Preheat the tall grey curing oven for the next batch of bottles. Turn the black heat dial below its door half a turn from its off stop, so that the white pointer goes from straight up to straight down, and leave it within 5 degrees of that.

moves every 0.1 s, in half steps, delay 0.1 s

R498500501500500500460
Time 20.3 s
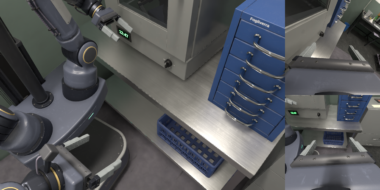C552 R467631308560547565576491436110e372565303 L476638434574546450461468414110e416560407

R507508510496500495460
R518520528491502490460
R529532550483502484461 L499498502
R534542569477500477500
R535548580473498476500
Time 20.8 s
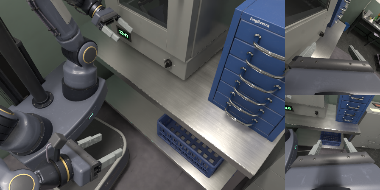C552 R473638318566546559574475437063e374565303 L476638434574546450461468413110e416560407

R534550586471496477500
R533548590469494479500
R532546591469490484500
R530544591470486488500
R528542594471482492500
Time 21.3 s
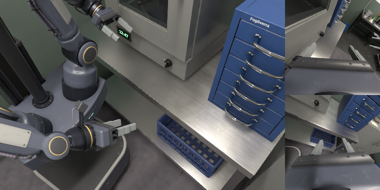C552 R482651341570550551572447454063e386567301 L476638434574546450461468413110e416560407

R528538592471478492500
R526536594473476491500
R526534594476474490500
R529532596480474487500 L498500501
R531530597482474480500
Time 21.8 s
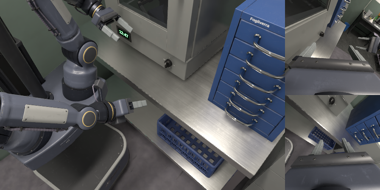C552 R489661367562557554573434485063e408570308 L476638434574546450461468413110e416560407

R530526593487476477500
R530522587492478473500
R531518581495480468500
R531514574499484465500
R528510569500488465500
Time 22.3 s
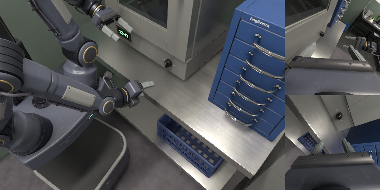C552 R498667390564544562554416503063e425575332 L476638434574546450461468413110e416560407

R528508563502490464500
R527506559502492464500
R528506556504494463500
R529506560504496463500
R537506565505496465500
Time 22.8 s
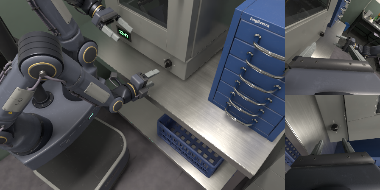C552 R507670407571520568523403504063e437587349 L476638435574546450461468413110e416560407

R542504569504498470500
R544506567504500476500
R539504558503500487500
R532502539501500496500
R525500528
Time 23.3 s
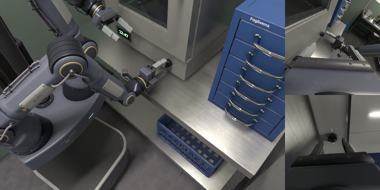C552 R518671423572505569506400502063e444600361 L476638435574546450461468413110e416560407

R513498515
R504498505
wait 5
R498498499
hold
hold
R498498501499500498460
R503496503503500495460
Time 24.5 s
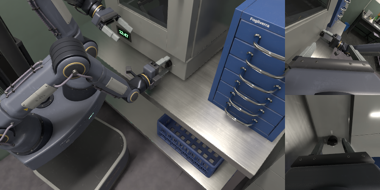C552 R520671425572506569506400502063e444601362 L476638435574546450461468414110e416560407

R508496508505500495460
hold
hold
R498498499500500500460
R500496500500500500464
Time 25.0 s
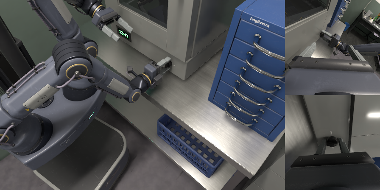C552 R521671426572503569503400500035e445603362 L476638435574546450461468414110e416560407

hold
R500496500502500501500
R500496500516500514500
R500496500533500530500
R500496500556502551500
R500496500571502567500
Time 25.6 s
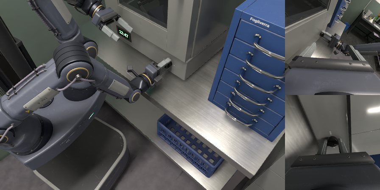C552 R521671426572502569519403484035e448604356 L476638435574546450461468414110e416560407

R500496500579504575500
R500496500582504577500
R500496500579504575500
R500496500580504577500
R500496500580506577500
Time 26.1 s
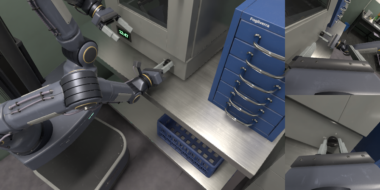C552 R521671426571502570567469433035e454614336 L476638435574546450461468414110e416560407

R500496500579506575500
R500496500580506577500
R499496498580506577500
R499496498580508577500e504578453
R500496500578508578500 Le500500500
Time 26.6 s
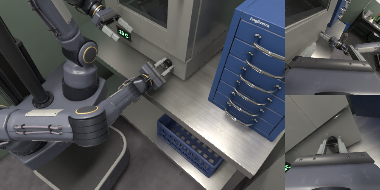C552 R521671426570502571553565446035e457634319 L476638434574546450461468414110e416561407

R500496500573508575500
R500496500567506569500e494570479
R500496500549504551500
R500496500530504533500
R500496500513502517500e501498502
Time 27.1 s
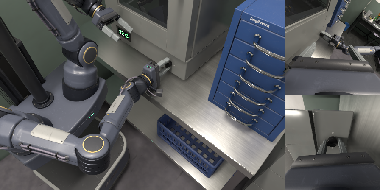C552 R521671426571501570502600497035e455652313 L476638434574546450461468414110e416561407

hold
R500496500498502501500
hold
hold
R499496498498500501535
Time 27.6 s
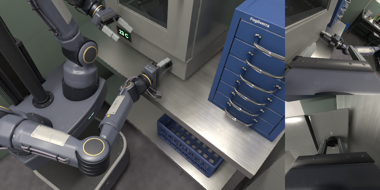C552 R521671426572501569497600502035e455652313 L476638435574546450461468414110e416560407

hold
R499496496
R496496495
R486496485
R469500478496500499500
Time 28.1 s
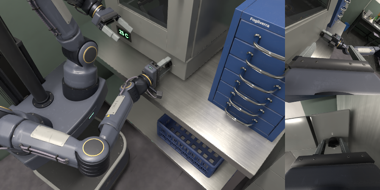C552 R520671424572501569497600502061e455651311 L476638434574546450461468414110e416560407

R454496463
R445488451
R441484446
R445478451
R456480462
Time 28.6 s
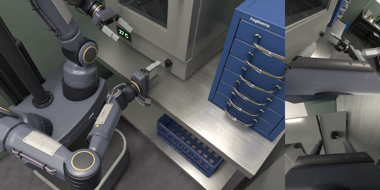C552 R507668412572502569497600500070e450645298 L476638434574546450461468414110e416560407

R470484475
R484492488
hold
R498498501
hold
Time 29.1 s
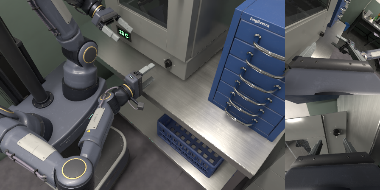C552 R503666409572502569497600500070e448643294 L476638434574546450461468414110e416560407

hold
hold
R498498501
hold
hold
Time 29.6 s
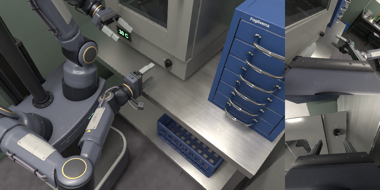C552 R503666409572502569497600500070e448643294 L476638434574546450461468414110e416560407

R498498501
hold
hold
R498498501
hold
